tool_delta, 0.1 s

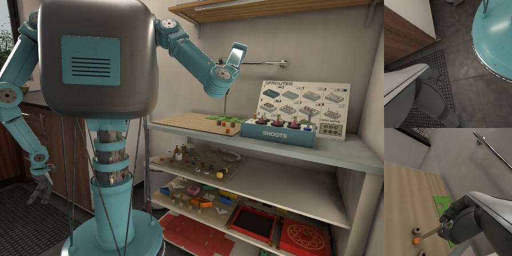R 183 51 1088, 0 100 0, -13 0 99, 10, tips 15 32 124, 24 56 126, 6 59 125. L -677 563 812, -12 83 -55, 8 -54 -84, 96, tips 15 12 123, 21 -106 124, 4 -106 125. Base. Camera 1007, 1 23 97, 100 -4 0

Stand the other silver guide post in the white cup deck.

R468463480501499499490t501511497i498494498m500495498 L500500500 B500500500
